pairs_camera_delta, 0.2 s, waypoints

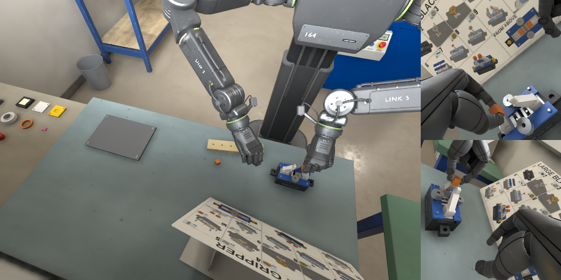R 127 57 652, 13 66 74, 47 62 -63, 15, tips 12 20 105, 12 59 105, 5 36 62, -8 33 56, -18 33 50. L 279 79 631, 3 57 82, 34 -78 53, 2, tips 13 -29 105, 13 -51 105, 6 -38 53, -9 -36 47, -18 -35 43. Base. Camera 677, -1 -54 -84

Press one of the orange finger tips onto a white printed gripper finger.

R: position x=-49 y=-3 z=+19 rotation rx=+2.7 ry=-2.7 rz=-0.1 grip=+1 thumb thumb_x=+0 thumb_y=+0 thumb_z=+0 index index_x=+0 index_y=+0 index_z=+0 middle middle_x=+0 middle_y=+0 middle_z=+0 ring ring_x=+0 ring_y=+0 ring_z=+0 little little_x=-1 little_y=+0 little_z=-1 | L: position x=+3 y=+1 z=+0 rotation rx=-0.4 ry=+0.7 rz=+2.0 grip=+1 thumb thumb_x=+0 thumb_y=+1 thumb_z=+0 index index_x=+0 index_y=-1 index_z=+0 middle middle_x=+0 middle_y=+1 middle_z=+1 ring ring_x=+0 ring_y=+0 ring_z=+0 little little_x=+1 little_y=+1 little_z=+1 | base forward=+0 left=+1 turn_left=+0.0
